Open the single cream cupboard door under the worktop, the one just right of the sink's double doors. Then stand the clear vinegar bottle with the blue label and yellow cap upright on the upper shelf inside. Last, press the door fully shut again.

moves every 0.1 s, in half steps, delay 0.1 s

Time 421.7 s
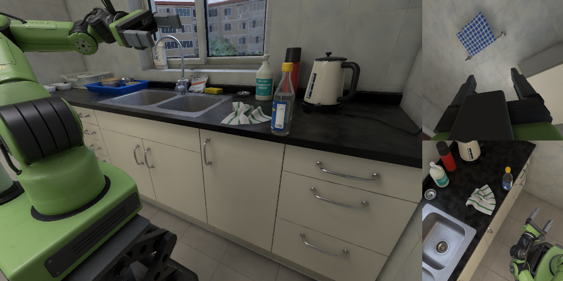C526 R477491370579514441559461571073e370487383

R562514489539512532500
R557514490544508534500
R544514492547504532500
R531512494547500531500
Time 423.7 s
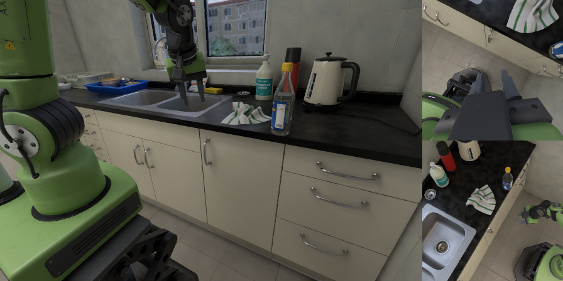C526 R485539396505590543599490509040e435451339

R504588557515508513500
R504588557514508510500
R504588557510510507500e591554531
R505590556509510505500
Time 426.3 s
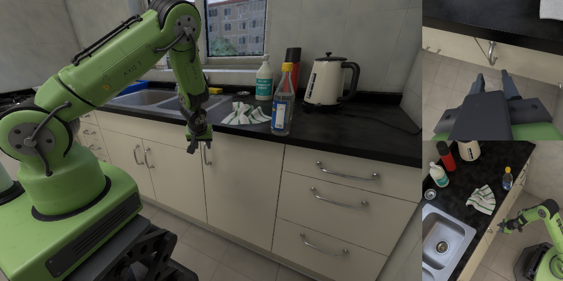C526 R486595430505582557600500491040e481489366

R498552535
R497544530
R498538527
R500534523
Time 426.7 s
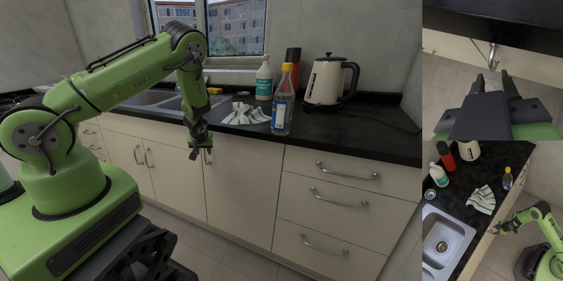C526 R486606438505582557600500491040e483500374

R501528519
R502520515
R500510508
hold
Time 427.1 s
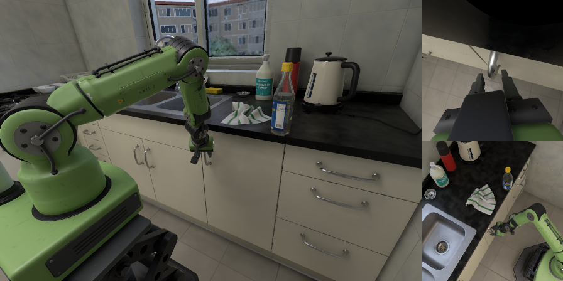C526 R486613442505582557600500491040e483507378

hold
R501496498500500500460
hold
R500498500
hold
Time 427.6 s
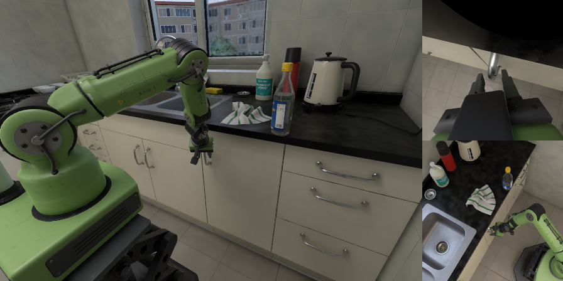C526 R486613443505582557600500491040e483508378

hold
R501498498
hold
hold
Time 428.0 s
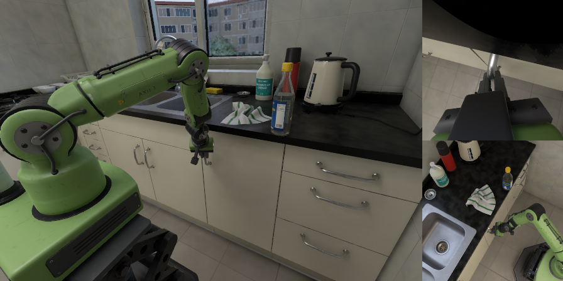C526 R486613443504582557600501491012e484508378

R496498486499496498500
R489498472499490496500
R483498451499482496500e517494470
R478498431497476495500
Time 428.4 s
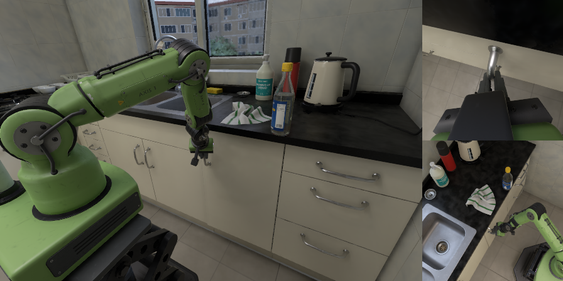C526 R485613441502581558600502493012e485508376

R477498416497472495500
R478498410497470495500
R483498410497468495500
R487498411499468496500
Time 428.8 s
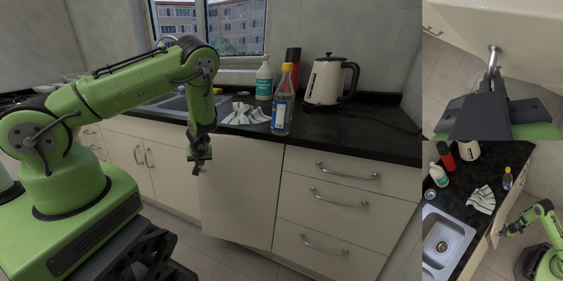C526 R480613425491581558599502512012e490506365

R493498410499468496500
R497498410499468496500
R502498409499466496500
R506498410499466496500
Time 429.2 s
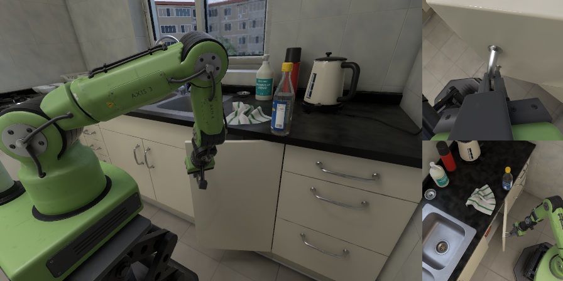C526 R479613406479581554594502534011e494505352

R509498413502468494500
R513498414502468494500
R515498421502470494500
R513498433502474494500
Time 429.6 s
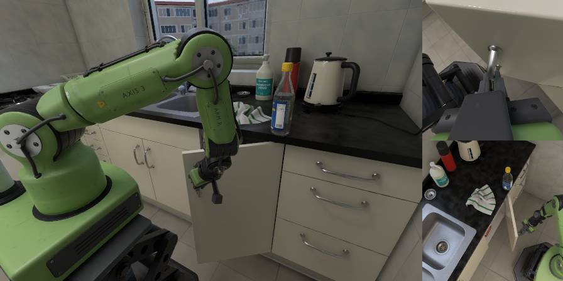C526 R482613387467582548584502555011e495504342

R508498452501480496500
R503498468501486496529
R497498482
R492498491504494495500
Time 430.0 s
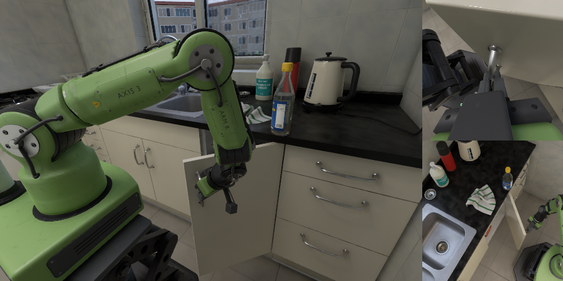C526 R486613376461582543576502565011e496504338

hold
R502500501
hold
R500498500
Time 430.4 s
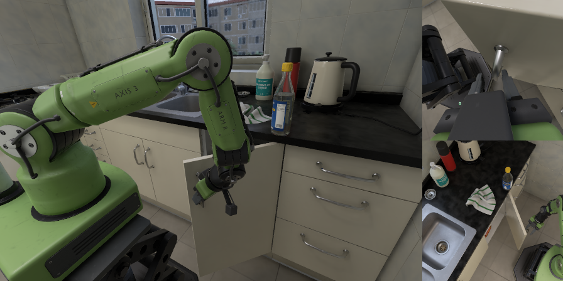C526 R485613375461582543574500567040e496504337

hold
hold
hold
R507484492
R513466483498502499500
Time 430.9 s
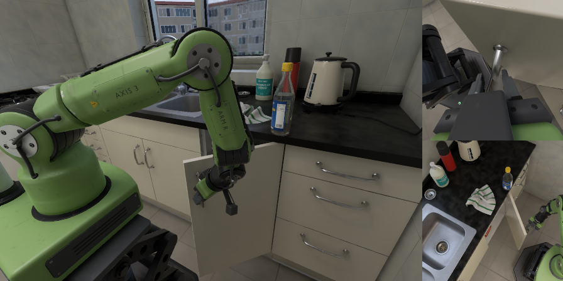C526 R485613375461582543574500567040e496504337

R521444479498506499500
R524428482498512499500
R520412495495526496500e459420477
R515404513492540493500e443404488
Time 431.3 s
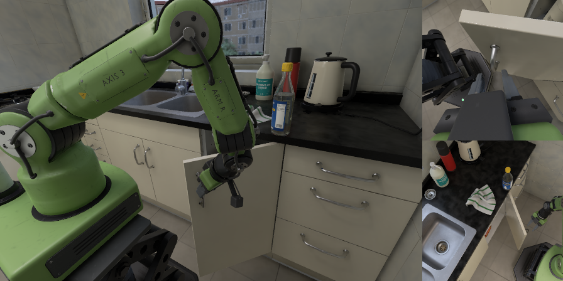C526 R490601371465583544578500562040e492495334

R512400524488548492500e430400503
R512402529487550494540
R515416534490552497540
R522430540492554498540
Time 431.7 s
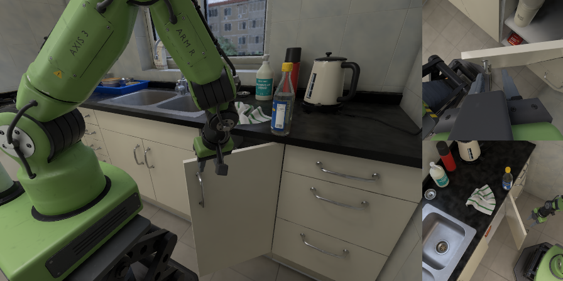C526 R493581377485588545595500531043e478474334

R529450544496554499540
R535462546498554499529
R540474547500556500500
R541480552502556501500
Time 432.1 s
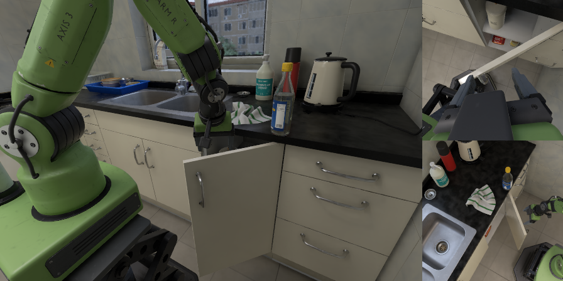C526 R500571386504589544600500492090e468465339

R544484550502554501500
R544484548502554499500
R542486550502554499500
R542486550502556499500
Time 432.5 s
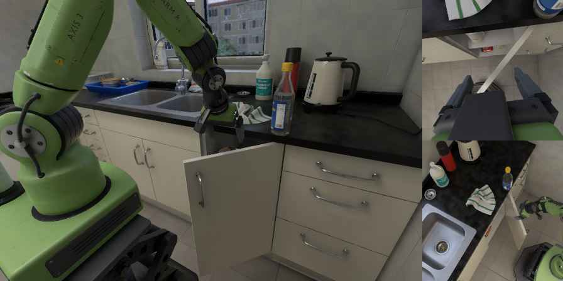C526 R509568397521589541589500453094e466465346

R541486545501554498500
R536486540501548498500
R527488529501536498500
R518492518501524498500
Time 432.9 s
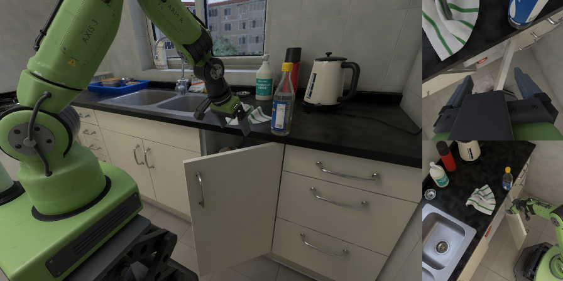C526 R518566406535588531566500425094e464466356

R508496507500512500500
R501498502500504500500
hold
R499498498
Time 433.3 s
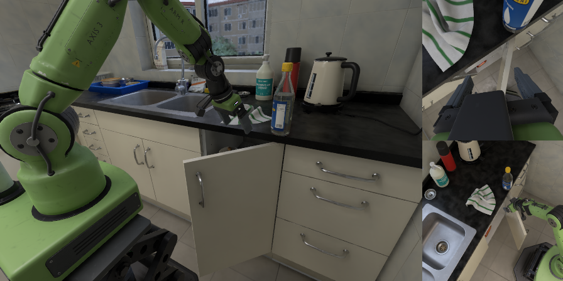C526 R519565408537588528560500420094e464467359

hold
hold
R503480497503502497500
R508458494506504493500
R514430489510506486500
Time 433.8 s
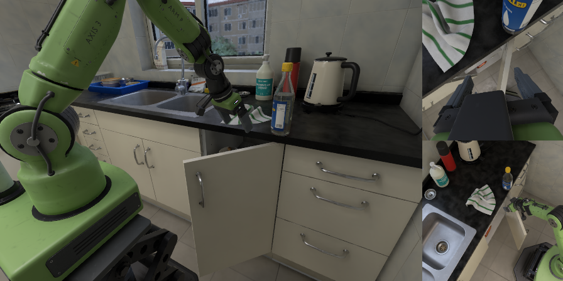C526 R520563408539587529559500419094e463467359

R523410486512506481500
R534398485516508475500
R547398482519512472500
R562410481522514467500
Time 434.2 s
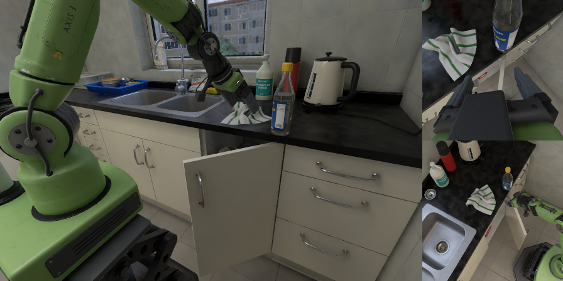C526 R526544405553577534554500416094e455460353

R570426483523512465500
R560450486517510470500
R543472490512508479500
R523488494
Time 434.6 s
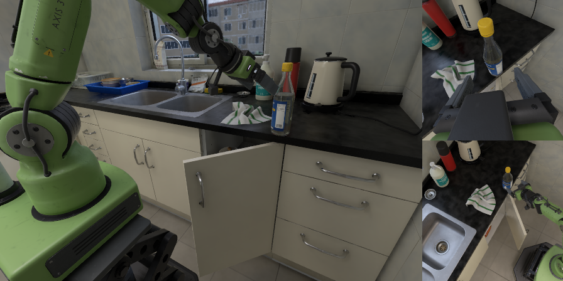C526 R539531402571559538547500412094e453458350

hold
R499498498501500498500
hold
R498498499
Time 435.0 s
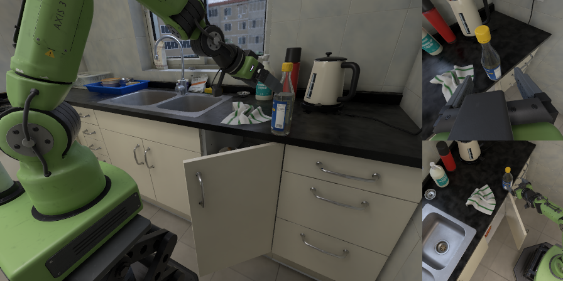C526 R540530401574556538546500411094e454458350

hold
hold
R511510505
R523524513
R538540521
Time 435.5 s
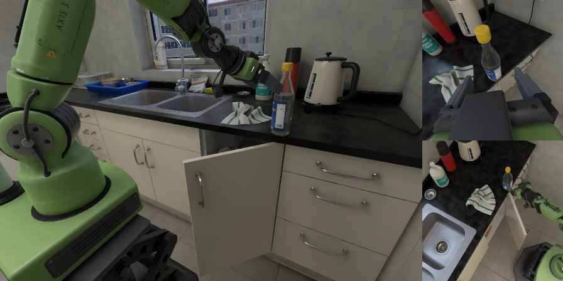C526 R542532402574556538546500411094e455459351

R546548528e560544524
R550546529
R549538525
R543528523
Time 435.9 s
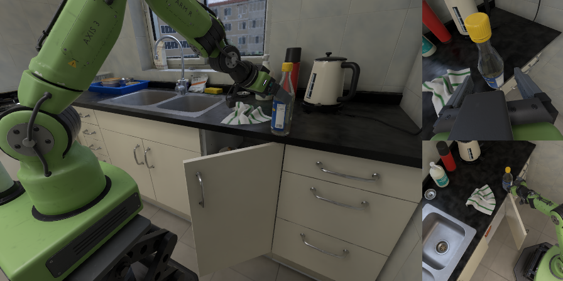C526 R552542408574556538546500411094e466467355

R539522522
R534516518
R528510512500500500460
R517504507500500500460
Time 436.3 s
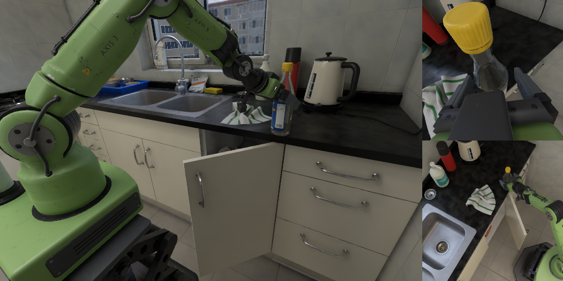C526 R560547413573556538546500411094e473475359

R506500502500500500460
R500498500501500498460
R499496498501500498460
R499498496500500500490
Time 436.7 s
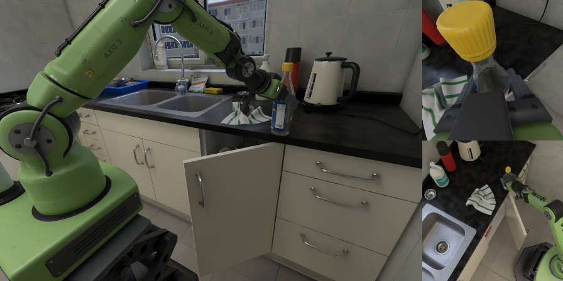C526 R562547414574555538546500411069e475477360

R499498496500500500490
R499498496500502500490
hold
hold
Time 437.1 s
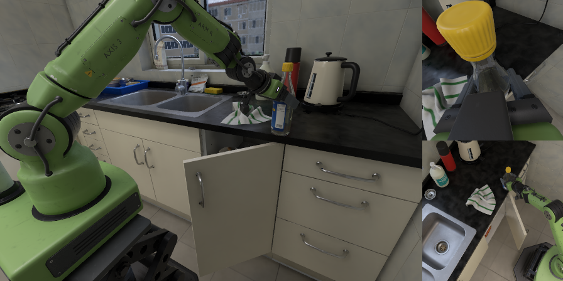C526 R562547414574555538546500411069e475477360

hold
hold
hold
R497480497
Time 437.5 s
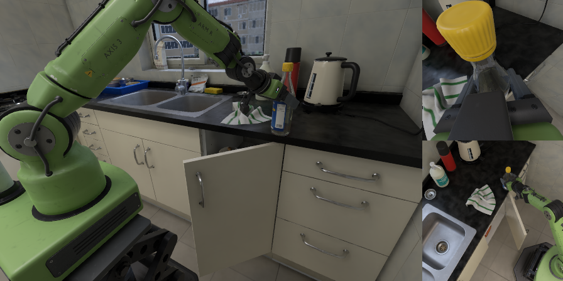C526 R562547414574555538546500411069e475477360

R495458496
R488426497
R473414498
R441426503
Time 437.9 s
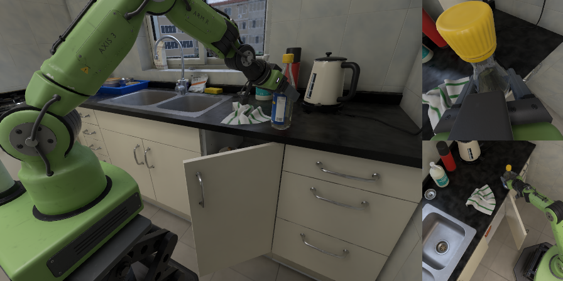C526 R560539413574556538546500411069e472474359

R412454510501502498500
R393478517501504498500
R389490517
R389496517500502500500
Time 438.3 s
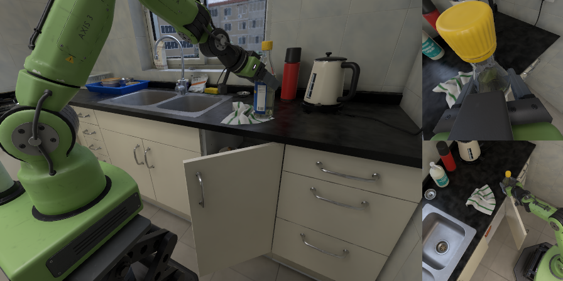C526 R542531415575556536544500410069e459464358

R389496516500504500500
R387496517502504501500
R389498517502504501500
R397514516500504500500
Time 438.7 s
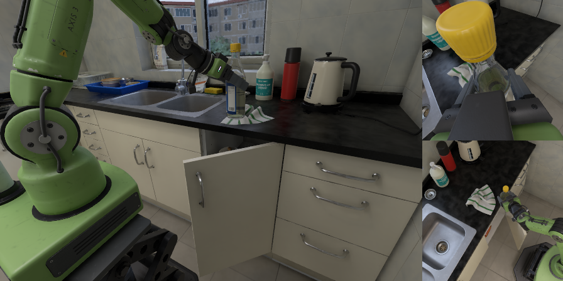C526 R519532419575556535542500409069e446458360

R411536513
R441570510
R472594502e531548574
R492606498e543564581
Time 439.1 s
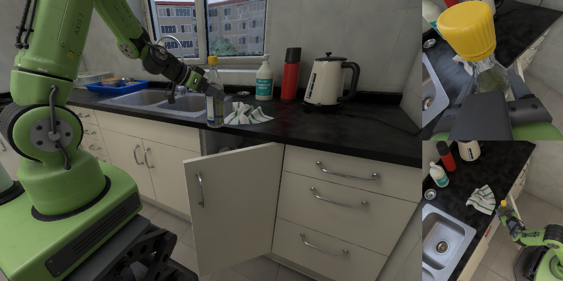C526 R504543422576556533540500408069e441459368

R497606497500500500500
R499606496
R497606497
R497606497
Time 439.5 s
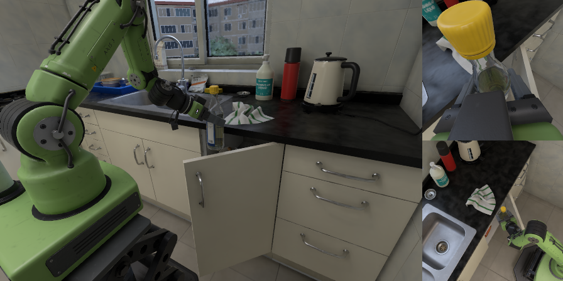C526 R503566422576556533540500408069e450474385

R499604498
R499606496
R497604495
R497600495e505612539
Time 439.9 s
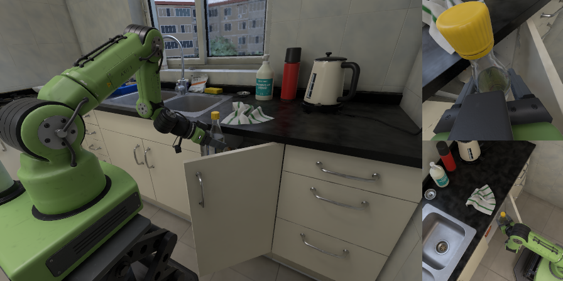C526 R503590422576556533540500408069e453496400

R499592496
R499570496
R499544498
R499518498
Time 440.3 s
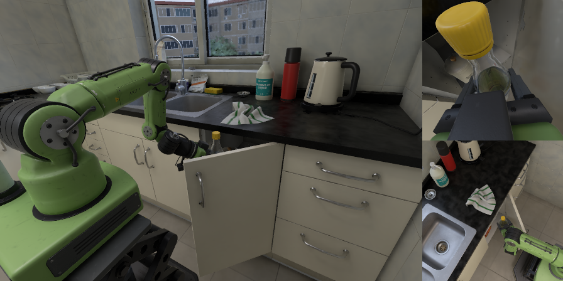C526 R503608422576556533540500408068e454517406

hold
hold
hold
hold
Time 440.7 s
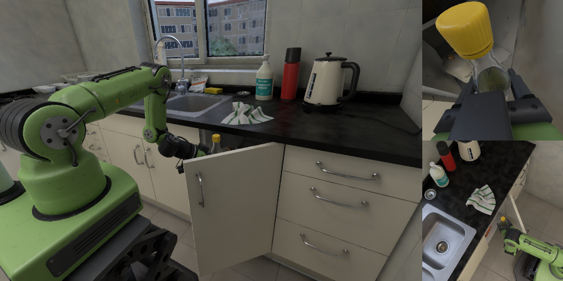C526 R503610422576556533540500408068e454520407

R501510498
R501530498
R504554499
R513566504
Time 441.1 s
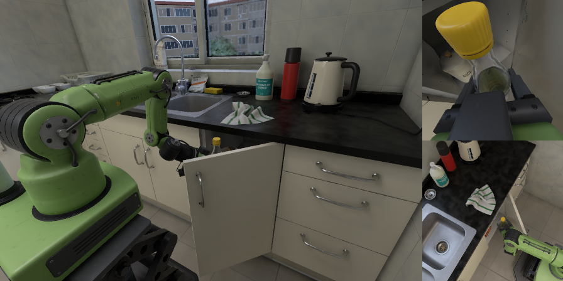C526 R504615422576556533540500408068e454524407

R536556513500498500500
R558534523500496500500
R573510530500496500500
R573498534502494501500
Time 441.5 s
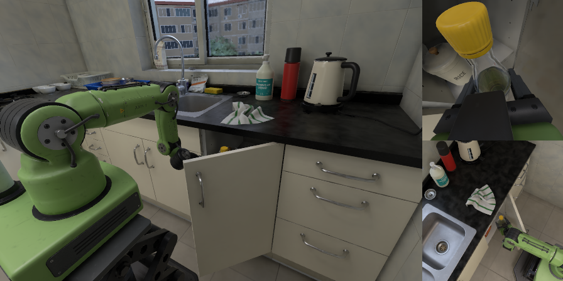C526 R513627426576556534541499409068e458534405

R575490535
R577490535500494500500
R577490535500494500500
R577492535502494499500
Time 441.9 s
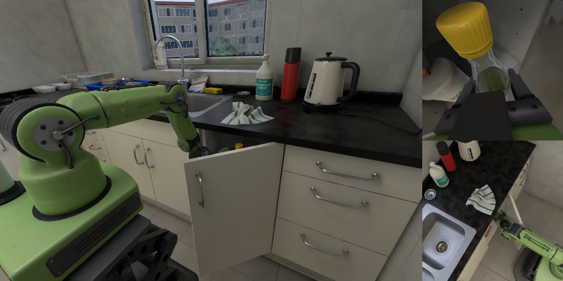C526 R529627433574556537545499410068e465534401

R576492533502494499500
R576492533
R566494530500496500500
R552500523500496500500
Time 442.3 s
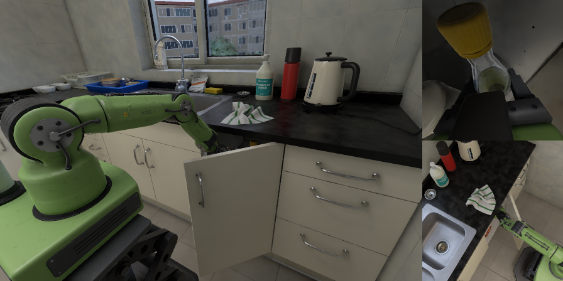C526 R545628440573556539547500412068e470541396

R529508515
R511516505
R502514501
R501508498
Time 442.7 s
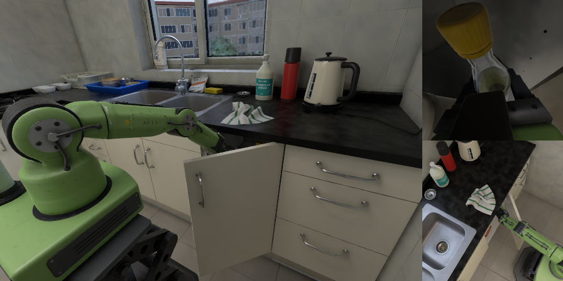C526 R551632443573556540548500413068e472551392

hold
hold
hold
R499494498500500500500
